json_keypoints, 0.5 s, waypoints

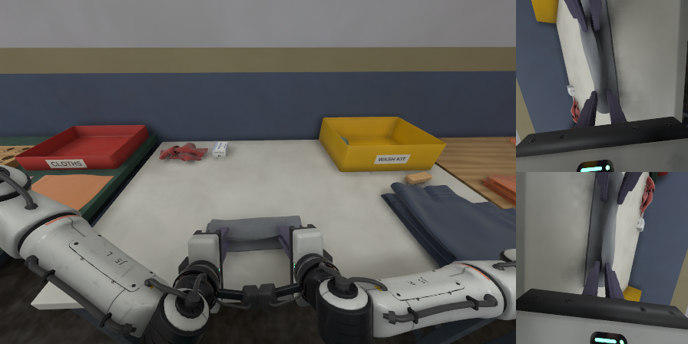R 467 -67 36, 84 15 -52, 52 3 85, 13. L 458 86 35, 85 -4 -52, -53 -3 -85, 23. Base. Head 0 35. Camera 158 0 452, 81 0 -58, 0 -100 0
{"right": {"points": [366.6, -84.8, 98.5, 458.7, -67.6, 21.8, 475.9, -66.6, 49.6]}, "left": {"points": [355.4, 90.2, 97.9, 446.1, 85.2, 16.6, 468.9, 86.4, 53.4]}, "base": [0.0, 0.0, 0.000], "head": [-0.001, 0.619]}

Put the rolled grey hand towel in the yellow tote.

{"right": {"points": [358.3, -84.3, 106.9, 444.8, -68.0, 22.6, 468.7, -66.4, 58.4]}, "left": {"points": [348.0, 89.5, 106.4, 435.6, 83.8, 21.7, 459.7, 85.3, 57.6]}, "base": [-0.1, 0.0, 0.000]}
